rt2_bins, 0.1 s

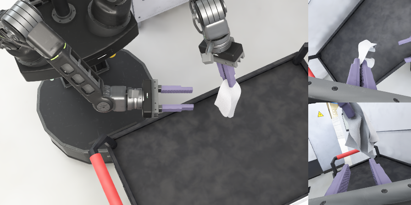R 540 230 1088, 40 91 -9, 91 -40 0, 46. L 592 331 1215, 38 9 -92, -78 -51 -38, 4. Camera 1101 -72 2539, -38 13 -92, 42 91 -5

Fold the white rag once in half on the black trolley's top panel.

0 128 128 133 128 128 128 148 129 128 134 128 128 128 242
